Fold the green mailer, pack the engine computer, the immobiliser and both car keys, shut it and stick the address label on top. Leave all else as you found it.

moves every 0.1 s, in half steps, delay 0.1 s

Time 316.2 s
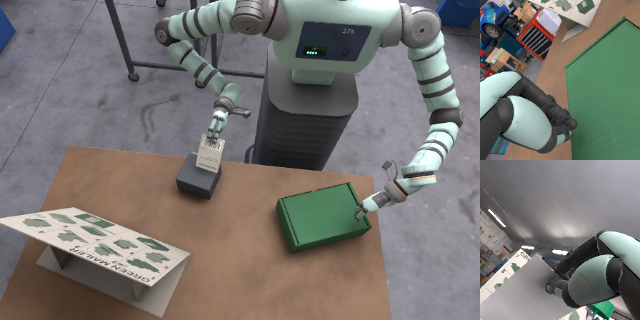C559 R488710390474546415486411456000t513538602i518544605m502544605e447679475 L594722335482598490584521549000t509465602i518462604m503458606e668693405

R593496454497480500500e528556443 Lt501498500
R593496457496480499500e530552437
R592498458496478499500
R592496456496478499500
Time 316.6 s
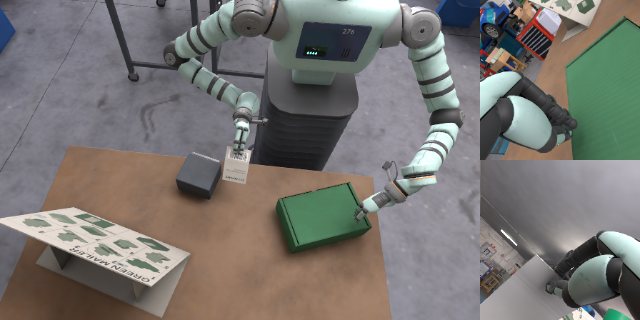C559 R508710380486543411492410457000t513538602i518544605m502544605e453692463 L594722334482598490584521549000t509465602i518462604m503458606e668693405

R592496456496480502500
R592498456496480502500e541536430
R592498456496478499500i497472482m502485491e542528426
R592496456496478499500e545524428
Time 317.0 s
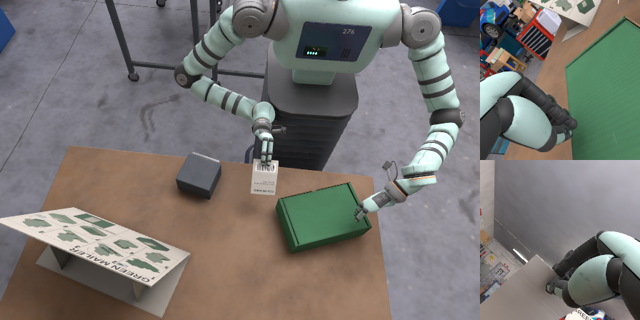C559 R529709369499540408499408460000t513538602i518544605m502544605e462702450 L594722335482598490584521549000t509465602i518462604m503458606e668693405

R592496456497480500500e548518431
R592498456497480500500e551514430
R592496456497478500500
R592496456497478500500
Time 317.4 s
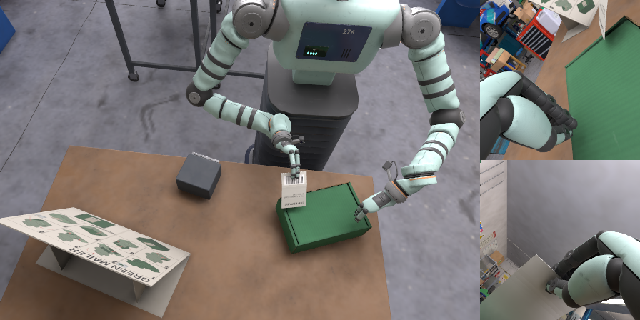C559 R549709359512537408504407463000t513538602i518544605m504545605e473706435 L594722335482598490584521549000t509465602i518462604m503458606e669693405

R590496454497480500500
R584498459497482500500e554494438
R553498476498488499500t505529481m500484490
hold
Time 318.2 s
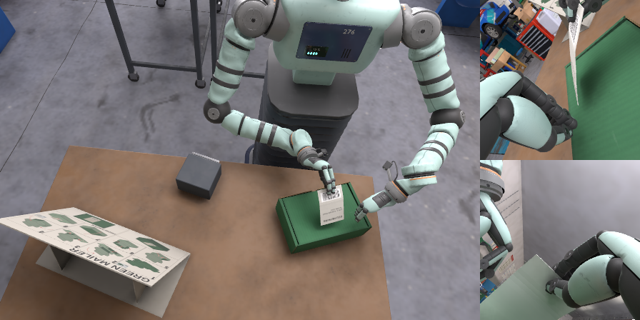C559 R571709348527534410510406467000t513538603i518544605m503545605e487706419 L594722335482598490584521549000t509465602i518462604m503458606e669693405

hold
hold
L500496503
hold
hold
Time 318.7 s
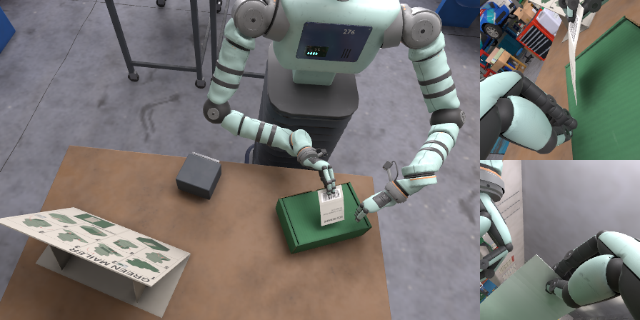C559 R572709348528534410510406467000t513538603i518544605m503545605e487706419 L595722335482598490584521549000t509465602i518462604m503458606e669693405

R503512487
R507524475
R505526481
R501526496502502501500
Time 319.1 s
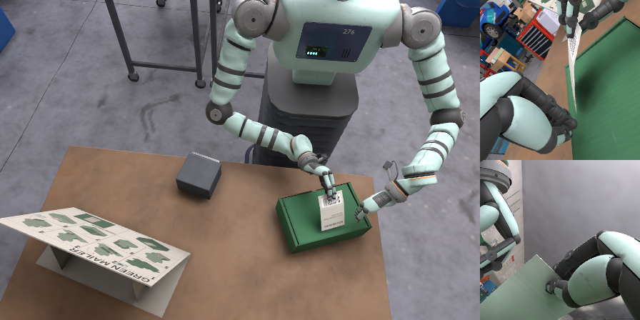C559 R572713344528534410510406468000t513538603i518544605m503545605e489707418 L595722335482598490584521549000t509465602i518462604m503458606e669693405

R497526510504502501500
R495526519509500502500
R494528523509500502500
R493530522507500503500 L494498501
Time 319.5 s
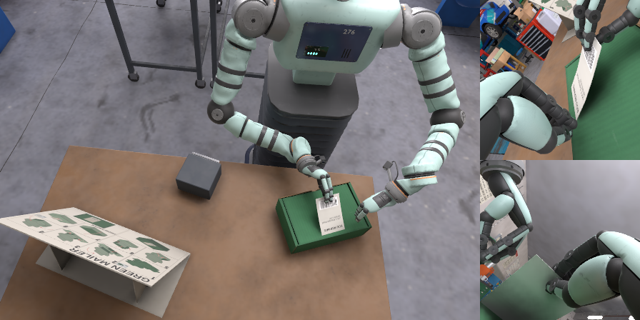C559 R572719347527538411511408463000t513538603i518544605m503545605e490708420 L595722335482598490584521549000t509465602i518462604m503458606e669693405

R493530518510500503500 L462506490
R496526515512500504500e493502505 L429514479500502500500
R496520512510500503500t505528482i497471481e494500501 L421518480
R495516509 L429518489
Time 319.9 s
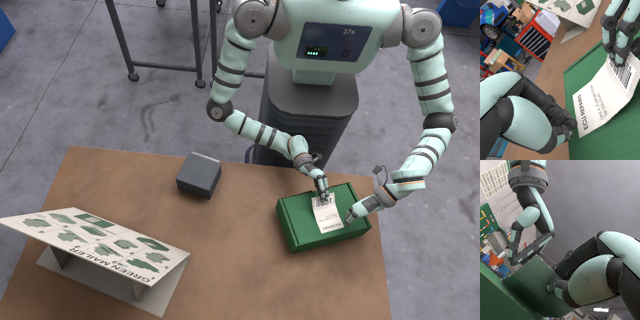C559 R571726350525545415513411457000t513538603i518544605m503545605e489709423 L585725332481598490585521548000t509465602i518462604m503458606e662694401

L456518498
R499500504502500501500 L486520502
L500518503
L502514504
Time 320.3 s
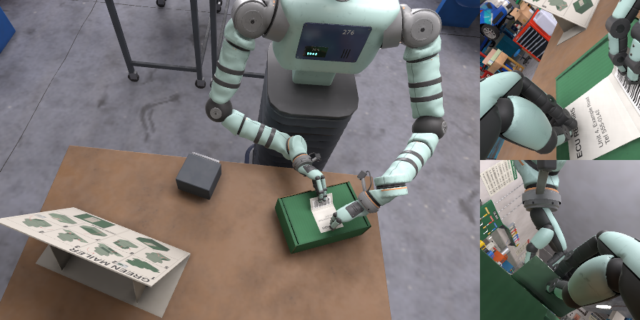C559 R571728351525547416514412455000t513538603i518544605m503544605e489709423 L577730330482598490585521548000t509465602i518462604m503458606e654696398

R500496503 L500508503
Lt501498500
Lt502492498i500503499m501503499
Lt503486496i499507497m501505498
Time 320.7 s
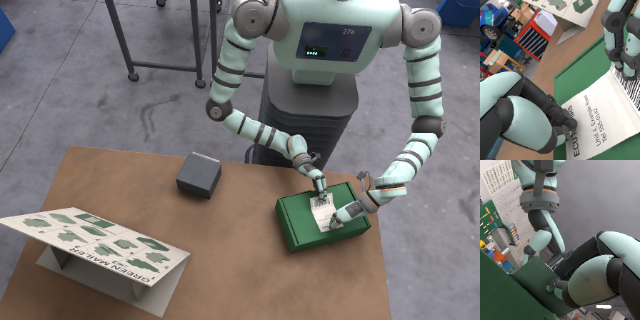C559 R571728351525547416514412455000t513538603i518544605m503544605e489709423 L577731330481598489585521548000t509465602i518462604m503458605e654697399

Rt504523488i498478488m501488493 Lt504486495i499508496m501506497
Rt501508497i499492497m500496498 Lt504487495
Rt500499500i500501500m501500500 Li498506497
Rt500499500i500501500m501501500 Lt503488496i497503499
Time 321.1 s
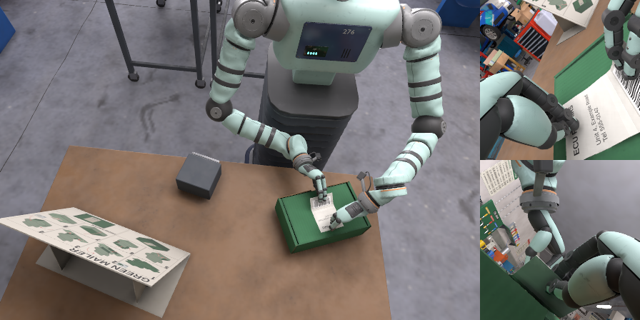C559 R571728351525547416514412455000t513537603i517544606m502545605e489709423 L577731330481598489585522548000t511461602i519465603m504458605e654697399

Rt500498500i500502500m500502500 Li498504498
Rt500498500i500502500m500502500 Li499506497
Rt500494500i500506499m500506499 Lt504488496
Rt500490501i500507500m500507500 Lt503496498i500501500m500503499
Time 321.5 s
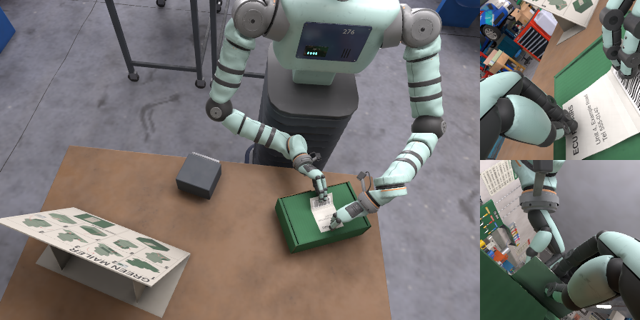C559 R571728351525547416514412455000t513535603i518547606m503547606e489709424 L577731330481598489585522548000t510461602i517463604m504458605e654697399

Rt500488501i500506500 Lt504491496i501504498m500505498
Rt500489501 Lt505488495i500506497m500506497
Rt501492501
hold
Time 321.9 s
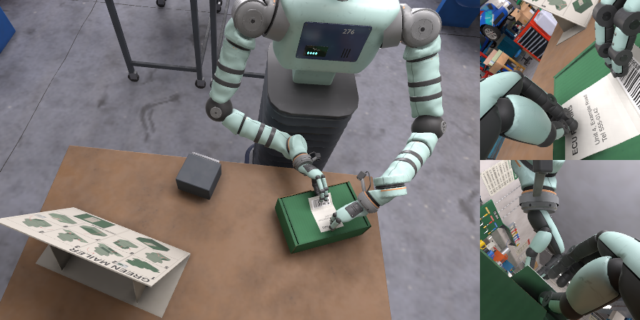C559 R571728351525547416514412455018t513523604i518553605m503553606e489709424 L577731330481598489585521548000t510460602i517464603m503458605e654697399

Lm501506498
hold
Rt500499501
hold
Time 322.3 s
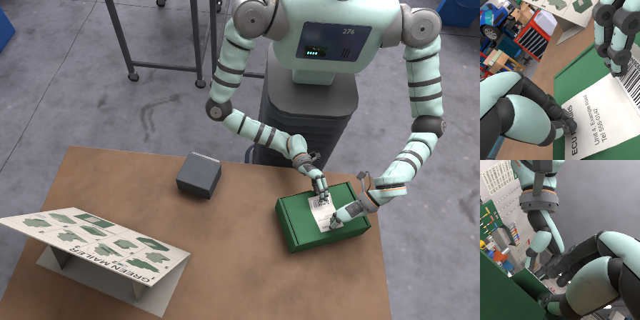C559 R571728351525547416514412455019t513522604i518553605m503554606e489709423 L577731331481598489585521548000t509460602i517463603m503458605e654697399

R499498502t500500501 Lt504492497i500504498m501505498
R493496515 Lt503501500i502498501m500502500
R488492534500498500500t499500500 Lt502502500i502497501m500501500
R486490550503498500500t499501500 Li502497501
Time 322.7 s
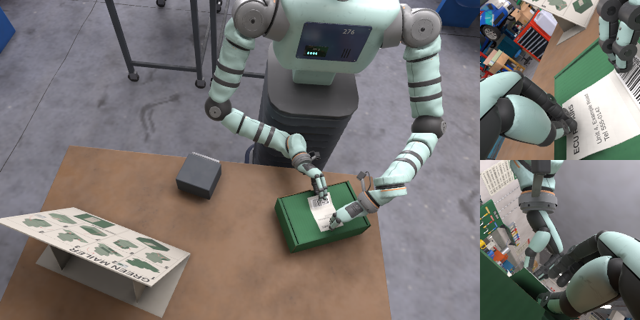C559 R570728353525547416514412455019t513522605i518553605m503554606e488709424 L577731330481598489585522548000t510461602i518462604m503458605e654697399

R479492558507496501500t499502499 Li501498501m500500501
R468508556513484506500t500502499 Lt501501500
R458526546519472508500t500502499e419456499 Li501498501
R459540519519470508500e432450479 Lm500501500
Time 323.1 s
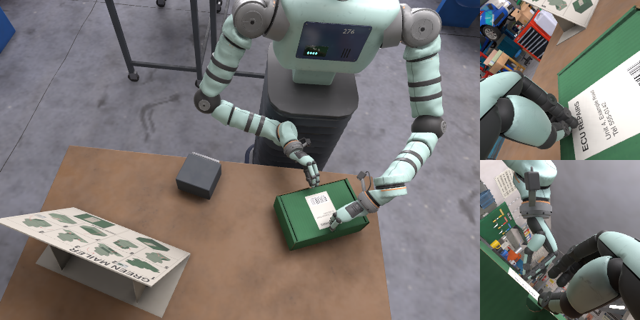C559 R564729365531555422520416449017t513524605i518554605m503554606e479708431 L577731330481598489585522548000t510461602i519462604m503457605e654697399

R472548493518476509500t500501500e460460470 Lt500501500
R489536481512486507500 Li501498501
R499524482 L501506506
R503522480i500496499m501495498 L495504516500498500500m500500501
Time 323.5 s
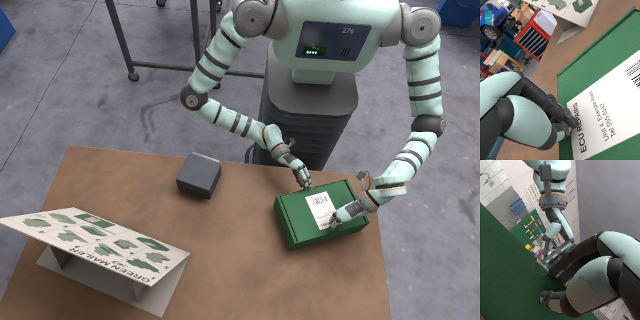C559 R560736366539563433532422446021t513525604i518558606m503559606e469700426 L577731331482598489585521548000t510461602i519462604m502457605e654697399

R502520481i500494499m501492498 L489504530m500501500
Ri500493499m501492498 L482504545504500501500m501503499
Rm500493499 L475506557
Ri499496501m500494499 L470506566t501499500i500501500m505512495
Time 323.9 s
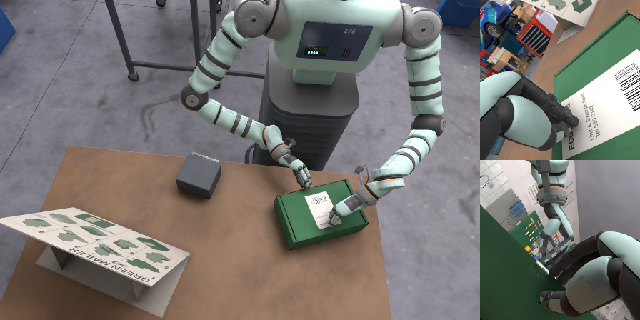C559 R560735365540562433532422447017t513525604i518554604m504555605e468699426 L577730336483598487584522551000t510461601i520460605m497445610e655699402

Rm500492499 L474506564t502493497i499505498m505515494
Rt500507498m500495498 L481506556t503489495i499507497m503511495
Ri500494498m500495498 L487504546t502496499i499501499m501504498
L491504537t501502501i500496501m501502499e497516526
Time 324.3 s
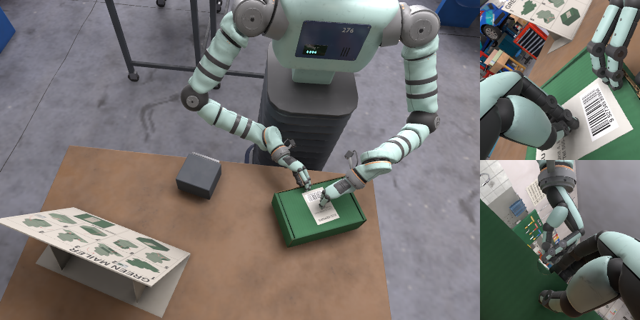C559 R560736365539562432532422446020t513527604i518558606m504560606e469700425 L572731350482598488584521550000t510460601i520465603m503457605e656703408

L492500529i500495502
L493488518m500502500
L498476506
L501480498
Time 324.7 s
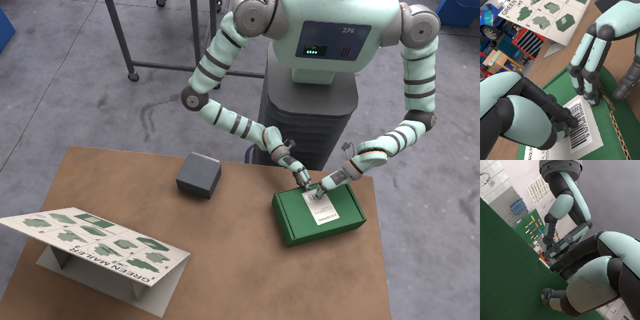C559 R560736365539563433532422446020t513528604i518559606m504561605e469700425 L570729355482598489584521549000t510462602i519461605m503456606e656706412

hold
hold
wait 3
L502502494
L501502493
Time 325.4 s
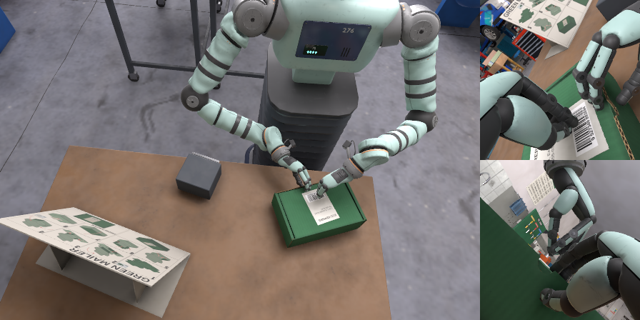C559 R560736365539563433532422446020t513528604i518559606m504561605e469700425 L570728355482598489584521549000t510462602i519461605m503457606e656705411

hold
L501500496
Lm501503498
hold
R501508493t500498501i499498500m499498500 L503498477
R500496497t499481503i500513502m499512502 L507496449
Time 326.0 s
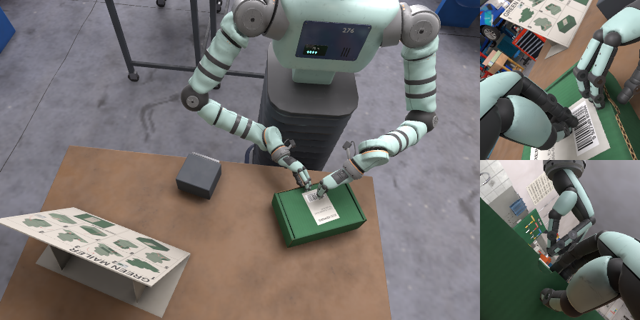C559 R560736365539563433532422446020t513528604i518559606m504561605e469700425 L570728355482598489584521549000t510462602i519461605m503457606e656705411

R500484497t500465501i500527500m499520502 L509500441
R500470500t500465498i500525499m500526500 L510506449m500502499
R486462517i500518496m500519498 L508512473
R468460536e459474516 L504518495
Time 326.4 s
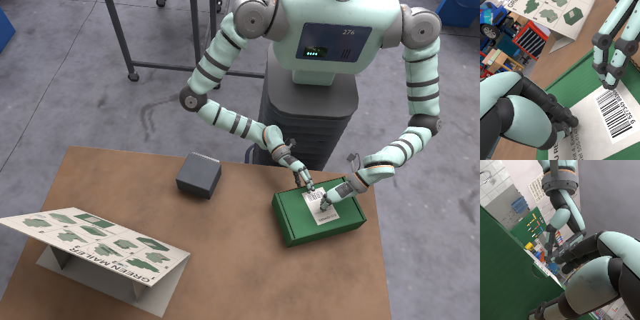C559 R560734364538564434532424444068t513500606i518582607m503579607e468699425 L572729343482598490584521549000t510462602i519461605m503457606e655701405

R438454542497500498500e439456528 L499516504
R409446537492500494500t500499500i500503499e422436543
R397444517489500494500e422422543 L500500510
R395446493489502494500e434418534 L496488517
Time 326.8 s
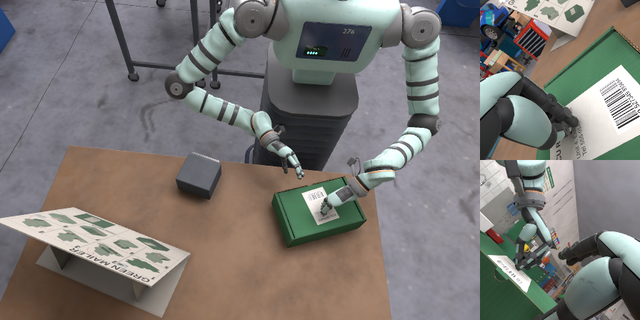C559 R547723372539562432531422446081t513489603i518586605m503589605e455689432 L573731342481598489584522549000t510462602i519461605m503457605e655701405

R395448477491506495500e443416529 L493486531t501501500
R393450473493508497500e453414527 L491492544
R424464483 L492506535
R469482493 L497520516
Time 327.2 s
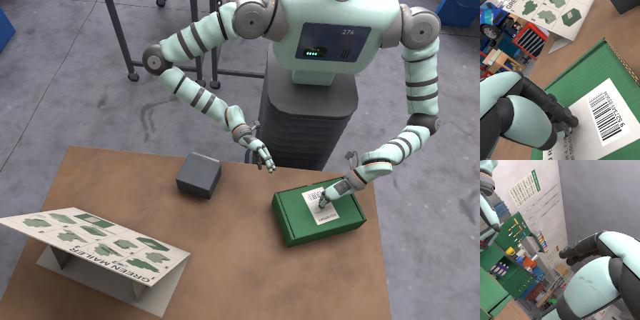C559 R523712368539557428527418450081t513489603i518588605m503589605e442670439 L571729348482598489584521549000t510462602i519461605m503457606e656703408

L502518504
hold
R503498500500502500500 L501502508
R502498501 L498488519
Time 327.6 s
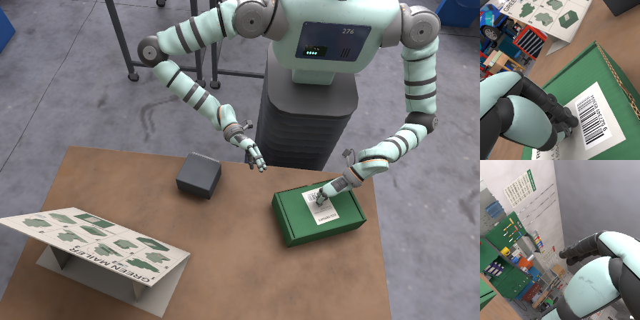C559 R519710367539556427526417450081t513490603i518588605m503589605e440667440 L570731350481598489584522549000t510462602i519461605m503457605e655704409

L493486531
L492492539
L494506533
L499520514
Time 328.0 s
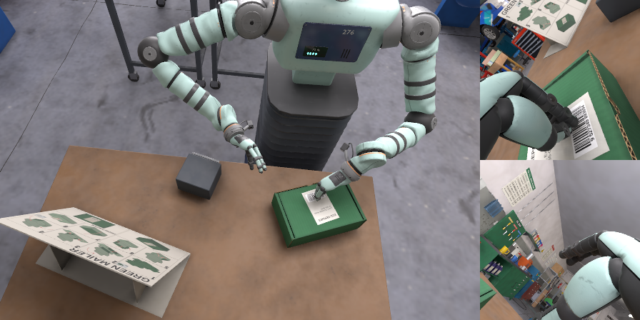C559 R519710367538556427526417450081t513490603i518588605m503589605e440667440 L569730356482598489584521550000t510462602i519460605m503457606e655706412

L500518503
hold
L503496502e496504505
L503474505t501501500
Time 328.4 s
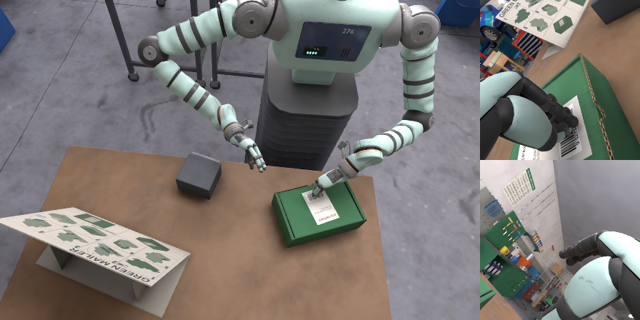C559 R519710367538556427526417450081t513490603i518588605m503589605e440667440 L568731357481598489584522549000t510462602i519460605m503458604e655706414

L502468504
L500480503
hold
hold
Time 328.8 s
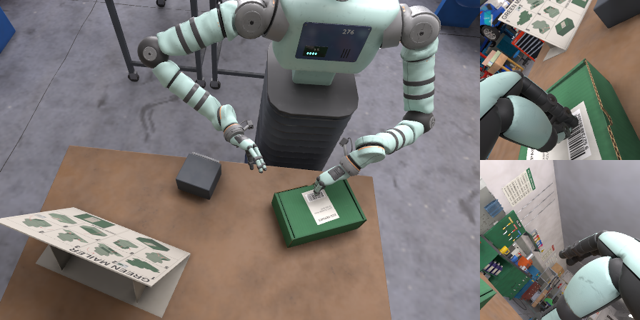C559 R519710367538556427526417450081t513490603i518588605m503589605e440667440 L568727358482598490584521549000t510463601i519460605m503457606e655706413

hold
hold
L503498502
R503498502 L503496505
hold
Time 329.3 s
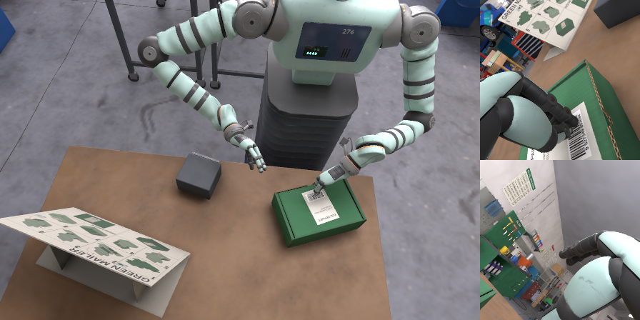C559 R519710367538556427526417450081t513490603i518588605m503589605e440667440 L568727358482598490584521549000t510463601i520460605m503457606e655706413

Lm500502499
hold
R502496501
L509492505499498502500
L546468519494488508500t500512503i502490502m499490502
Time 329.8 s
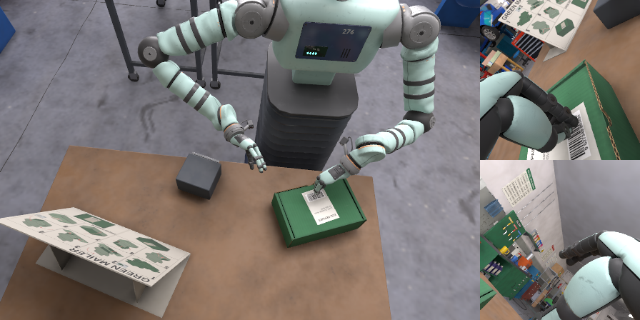C559 R519710367538556427526417450081t513490603i518588605m503589605e440667440 L568727358482598489584521550000t510463601i520460605m503458606e655706413

L588442534488478516500t500531504i503470503m498469503
L607438545485472519500t500543501i502455500m498460501
L612448549486468517500t501539498i501463499m502464498e568496623
L614456550486464514500i499473495m502478496e554492638
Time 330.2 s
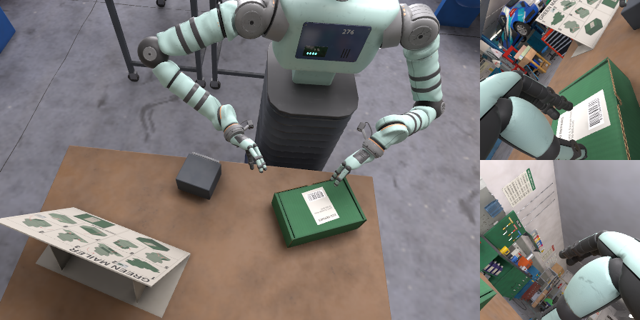C559 R519710367538556427526417450081t513490603i518588605m503589605e440667440 L587716365474594477572535561055t511495605i522429608m501426608e668706428

L606462547486464512500t501511498i497488497e527494649
L576476533491474508500i497494498m501496499e457526634
L536492516496488502500t501500500e440532578
hold
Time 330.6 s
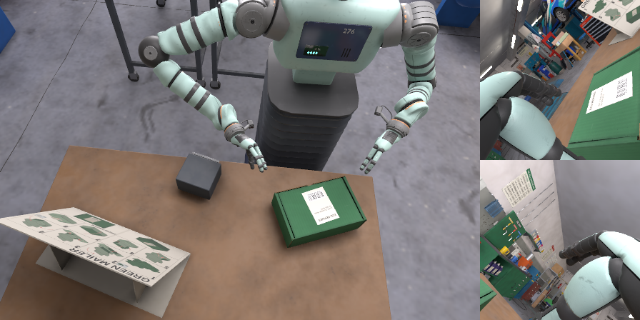C559 R519710368538556427526417450081t513490603i518588605m503589605e440667440 L606709373473589464554545571081t512512603i519411604m503410605e672707457

Li499500500
Li499500500
hold
hold
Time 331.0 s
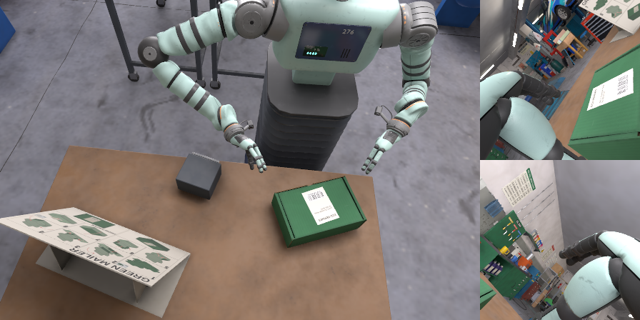C559 R519710367538556427526417450081t513490603i518588605m503589605e440667440 L606710373474589464554545571081t512511603i518411604m504410605e668709460

hold
hold
hold
hold
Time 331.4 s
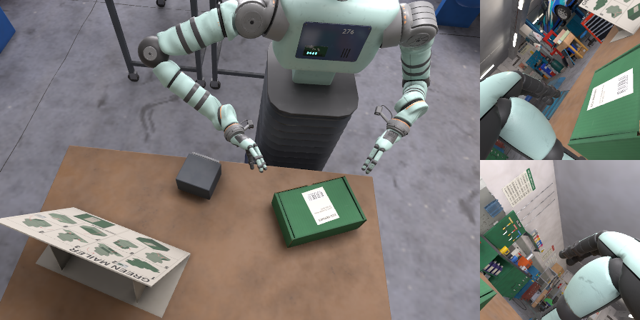C559 R519710367538556427526417450081t513490603i518588605m503589605e440667440 L606710373474589464554545571081t512511603i518411604m504410605e668709460

hold
hold
hold
hold
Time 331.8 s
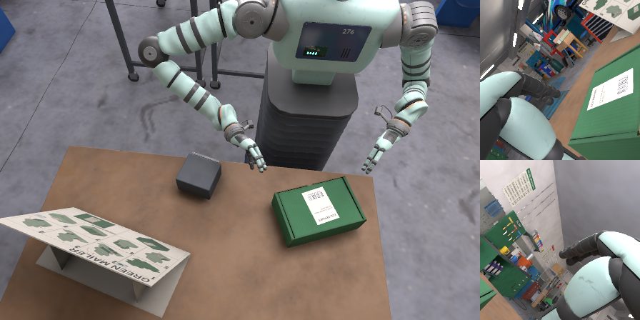C559 R519710367538556427526417450081t513490603i518588605m503589605e440667440 L606710373474589464554545571081t512511603i518411604m504410605e668709460

hold
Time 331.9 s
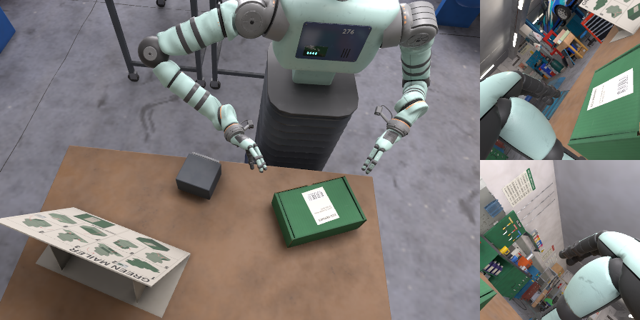C559 R519710367538556427526417450081t513490603i518588605m503589605e440667440 L606710373474589464554545571081t512511603i518411604m504410605e668709460

hold
hold
hold
hold
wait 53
done
